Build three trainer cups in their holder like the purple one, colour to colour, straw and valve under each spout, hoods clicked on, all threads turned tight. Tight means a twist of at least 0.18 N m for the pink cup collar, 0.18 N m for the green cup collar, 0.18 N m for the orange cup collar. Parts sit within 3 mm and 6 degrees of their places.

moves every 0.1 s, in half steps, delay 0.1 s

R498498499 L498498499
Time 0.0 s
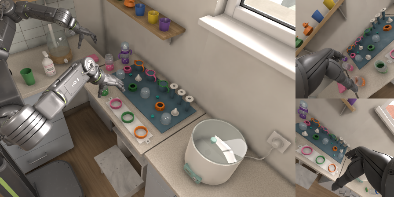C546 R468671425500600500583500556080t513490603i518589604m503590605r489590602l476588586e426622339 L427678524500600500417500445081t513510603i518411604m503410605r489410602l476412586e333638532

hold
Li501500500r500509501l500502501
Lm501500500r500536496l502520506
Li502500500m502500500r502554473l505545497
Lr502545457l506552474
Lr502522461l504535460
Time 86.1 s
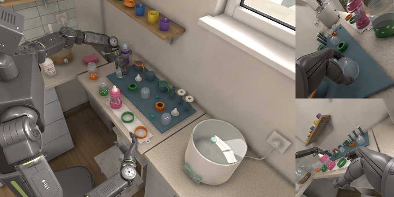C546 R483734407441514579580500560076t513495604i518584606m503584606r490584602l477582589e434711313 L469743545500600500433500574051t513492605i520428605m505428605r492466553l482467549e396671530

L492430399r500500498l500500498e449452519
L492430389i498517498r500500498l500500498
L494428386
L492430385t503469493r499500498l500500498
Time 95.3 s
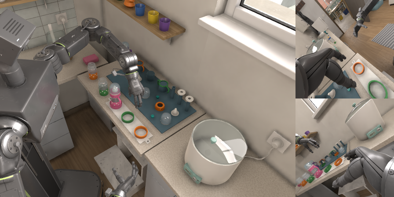C546 R485734371468513594595500533076t513495604i518584606m503584606r490584602l477582589e409711296 L493705445498600501452498588069t512501604i519422607m505419605r492466555l482467550e435653520

R496488619498472499500 L426504597500502500500t500496500i500499499m500505500
R495488624498470499500e572512557 L420504603500502500500t500495501i500499500m500502500
R497490620500472500500e575510561 L420504603500502500500t500487500i500505500m500505500r500500499l500500499
R498494609500474500500 L417504604500502500500t500499500i500501500m500501500r500501500l500500501
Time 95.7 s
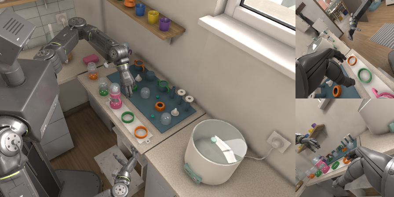C546 R484732391452514587588500548076t513495604i518584606m503584606r490584602l477582589e419714304 L480706462499600500452499588061t513496605i520423606m505423605r492466555l482467550e416656527

R497504589498478499500 L417504604t500503500
R496514567498482499500 L417502604500502500500l500500501
R496516538 L417504604e377524486
L418506602e385526479
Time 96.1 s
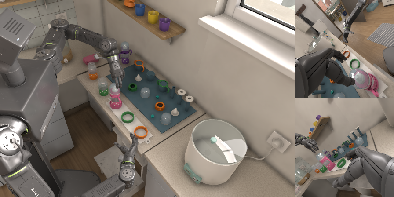C546 R483734407441514579580500560076t513495604i518584606m503584606r490584602l477582589e430716316 L465706482500600500453500588060t512497605i520425606m505424605r492467555l482467550e387661528

L421518599502502501500e399526474
L424532594e414506474
L430552588502504501500e433492478
L437566581
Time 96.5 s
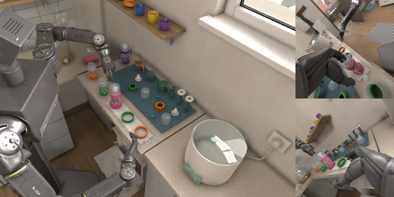C546 R483734407441514579580500560076t513495604i518584606m503584606r490584602l477582589e430716317 L452711498500600500454500589061t513497605i520425606m505424605r492467555l482467550e370663523

L451572563
L464568543
L477546523
hold
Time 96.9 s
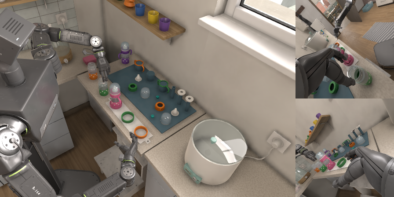C546 R483734407441514579580500560076t513495604i518584606m503584606r490584602l477582589e430716317 L446722507500600500455500589061t513497605i520425606m505424605r492467555l482467550e366663521

hold
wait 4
R498498499 L499498497
hold
hold
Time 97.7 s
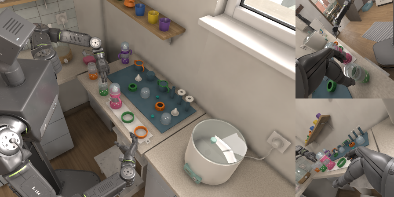C546 R483734407441514579580500560076t513495604i518584606m503584606r490584602l477582589e430716317 L445724508500600500455499589061t513497605i520425606m505424605r492467555l482467550e366663521

hold
L498524496
L497546498498500499500
L497544498
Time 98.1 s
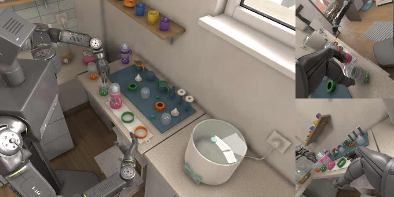C546 R483734407441514580580500560076t513495604i518584606m503584606r490584602l477582589e430716317 L445726507500600500455500589061t513497605i520425606m505424605r492467555l482467550e366663521

hold
hold
hold
hold
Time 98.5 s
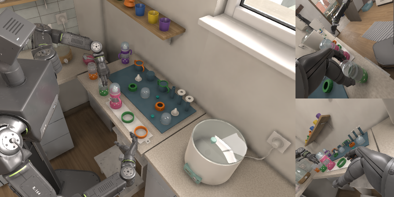C546 R483734407441514579580500560076t513495604i518584606m503584606r490584602l477582589e430716317 L445730508500600499455500589061t513497605i520425606m505424605r492467555l482467550e367664522

Lt500497500i500505500m500505500
L498500499501498498500t500491500i500510500m500511500
Lt500490500i500511500m500512500
Lt500491500i500511500m500512500
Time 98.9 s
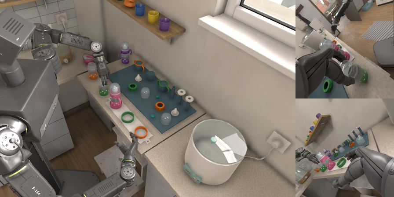C546 R483734407441514580580500560076t513495604i518584606m503584606r490584602l477582589e430716317 L445730508500600500455500589049t513493605i520431606m505431606r492467555l482467550e367664522

Lt500496500i500509500m500512500
L499494497t500496499i500502499m500502499l500500499
L504476498t501487498i500503499m500503498r500500498l501500498
L511458498t501478497i499504499m500504497
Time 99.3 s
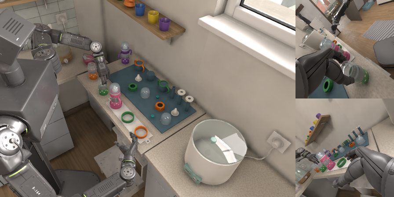C546 R483734407441514580580500560076t513495604i518584606m503584606r490584602l477582589e430716317 L445730508501600500454500589043t513492605i520436606m505437606r492467555l482467550e367664522

L532454495t501481498i499506499r500500497l501500498e521500509
L554462490t501481497i499511498m500511497l501500498e546500518
L585474487i499512498r500500498e582500528
L609484481r500500498l500500498e609496531
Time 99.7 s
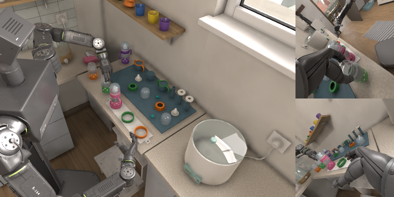C546 R483734407441514580580500560076t513495604i518584606m503584606r490584602l477582589e430716317 L453723507500600500454500589041t513489605i520435605m505436605r492467552l483467547e373663524

L622490471r500500498l500500498
L626490458
L617490438r500500498l500500498
L603490420501500498500
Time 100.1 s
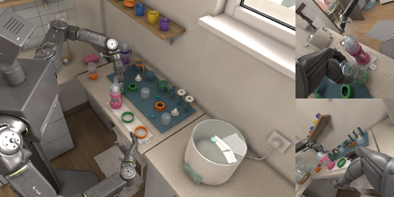C546 R483734407441514580580500560076t513495604i518584606m503584606r490584602l477582589e430716317 L472722502500600500454500589041t513490605i520436605m505436605r492467550l483467545e389662528

L580490397
L556490379t502481497r499499499l500499499
L529490368
L509490362
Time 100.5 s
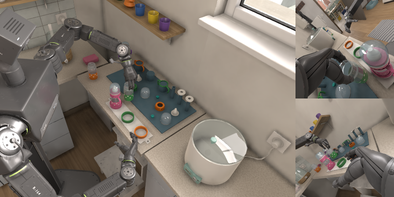C546 R483734407441514580580500560076t513495604i518584606m503584606r490584602l477582589e430716317 L486720485499600500455499589041t513490605i520436605m505436605r492467549l482467544e408658528

L494492367
L484496375498502499500r500499499l500499499
L482506397
L484516420
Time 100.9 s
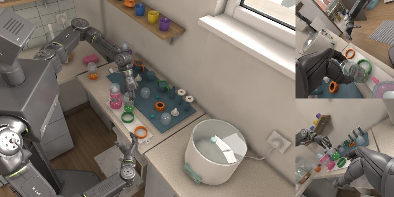C546 R483734407441514579580500560076t513495604i518584606m503584606r490584602l477582589e430716317 L486720462500600501455499589041t513490605i520436605m505437605r492465548l482466543e420657526

L489516452
Le517496497
hold
hold
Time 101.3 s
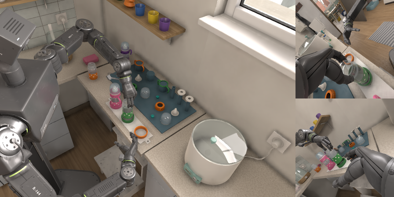C546 R483734407441514579580500560076t513495604i518584606m503584606r490584602l477582589e430716317 L485722456500600500455500589041t513490605i520436605m505437605r492465548l482465543e424657525

hold
L498508499
L498518499
L498526499
